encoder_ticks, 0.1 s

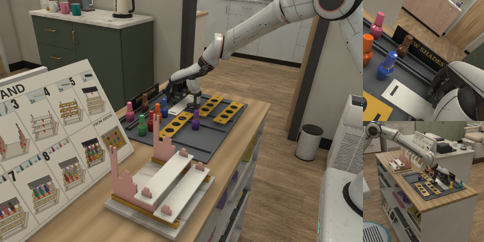R joints 27 35 89 29 30 -62, 727 -256 6, 0 1 -100, 100 -3 0, 28, tips 23 32 154, 23 101 156, 9 62 106, -14 57 94, -30 56 84. Torso joints 450. Base. Camera 299 673 509, 36 -79 -49, -90 -44 4
2359,2450,3059,2377,2394,1340,28,23,32,154,23,101,156,9,62,106,-14,57,94,-30,56,84,450,0,0,2048

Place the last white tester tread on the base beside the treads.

2357,2448,3064,2379,2386,1344,28,23,35,154,23,100,156,9,62,106,-15,57,94,-30,56,85,450,0,0,2048
